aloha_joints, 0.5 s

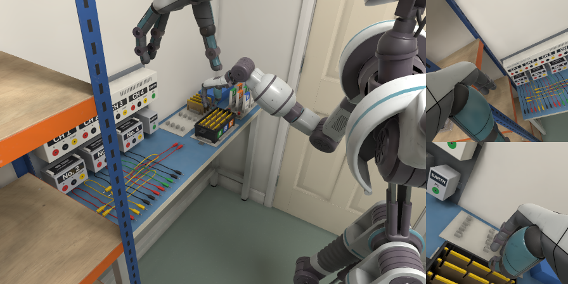R joints 19 30 19 113 23 -78 11, 623 -535 931, 13 -4 -99, 94 -30 13, 11, tips 21 42 153, 30 73 155, 5 74 154. L joints 13 141 36 130 112 -56 65, 495 152 1417, 0 0 -100, -100 0 0, 119, tips 21 14 152, 30 -130 154, 6 -130 154. Torso joints 525. Base. Camera 273 730 1651, 20 -79 -58, -96 -28 4
[0.226, 2.459, 0.623, 2.262, 1.946, -0.971, 1.142, 1.00, 0.021, 0.014, 0.152, 0.030, -0.130, 0.154, 0.006, -0.130, 0.154, 0.326, 0.520, 0.336, 1.967, 0.405, -1.356, 0.198, 0.09, 0.021, 0.042, 0.153, 0.030, 0.073, 0.155, 0.005, 0.074, 0.154, 0.525, 0.000, 0.000, 0.000]

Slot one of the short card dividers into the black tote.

[0.226, 2.458, 0.623, 2.262, 1.946, -0.971, 1.142, 1.00, 0.021, 0.013, 0.152, 0.030, -0.130, 0.154, 0.006, -0.130, 0.154, 0.440, 0.467, 0.332, 1.888, 0.141, -1.459, 0.442, 0.09, 0.021, 0.042, 0.153, 0.030, 0.073, 0.155, 0.005, 0.074, 0.154, 0.525, 0.000, 0.000, 0.000]
